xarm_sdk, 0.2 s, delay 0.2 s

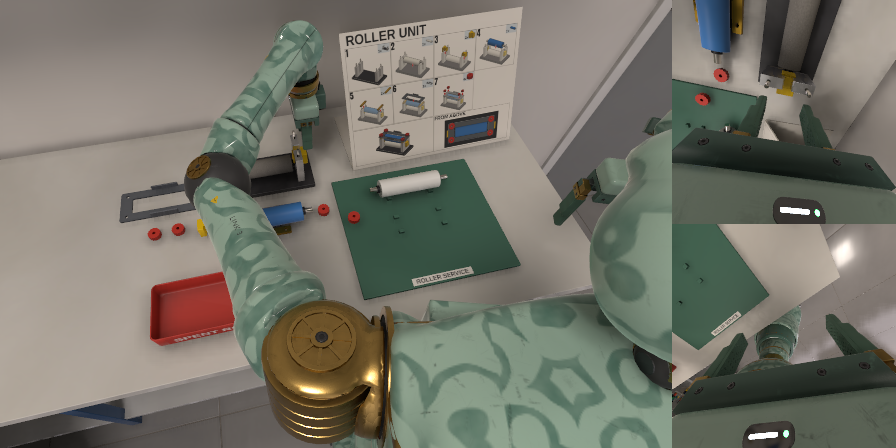R 350 -177 1067, 0 0 -100, -9 -100 0, 110. L 590 333 982, -1 0 -100, 96 29 -1, 47. Base. Camera -5 225 1584, 52 3 -85, 7 -100 0
right.set_servo_cartesian([350.2, -176.8, 1067.4, -179.8, 0.3, -5.0])
right.set_gripper_position(850)
left.set_servo_cartesian([590.0, 333.4, 981.6, -179.7, -0.3, 107.0])
left.set_gripper_position(364)
base.move(0.0, 0.0, 0.0)

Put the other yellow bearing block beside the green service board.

right.set_servo_cartesian([350.2, -176.6, 1067.4, -179.8, 0.3, -5.0])
left.set_servo_cartesian([590.4, 334.3, 937.4, -179.6, -0.3, 107.5])
